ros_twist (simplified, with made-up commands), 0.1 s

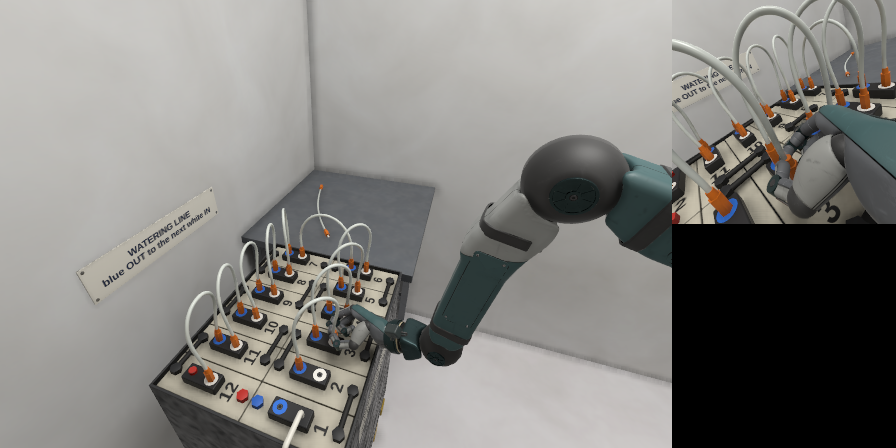R 609 317 904, 36 83 -43, 92 -40 1, 0, tips 18 37 103, 20 53 106, 6 45 62. Base. Camera 228 551 1479, 70 -47 -54, -57 -82 -1

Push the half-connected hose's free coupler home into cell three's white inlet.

twist: {linear: {x: 0.000, y: 0.000, z: 0.000}, angular: {x: 0.00, y: 0.00, z: 0.00}}
gripper: {position: 0.000}
thumb: {thumb_x: 0.000, thumb_y: 0.000, thumb_z: 0.000}
index: {index_x: 0.000, index_y: 0.000, index_z: 0.000}
middle: {middle_x: 0.000, middle_y: 0.000, middle_z: 0.000}
cmd_vel: {linear: {x: 0.000, y: 0.000}, angular: {z: 0.00}}
